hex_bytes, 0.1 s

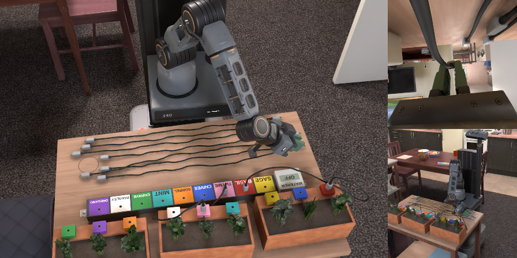R 311 1061 770, 79 59 17, -26 7 96, 12. Base. Camera 1886, 0 79 61, 100 0 0

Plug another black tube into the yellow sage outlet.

7C17F57897D488474DFF5800800800
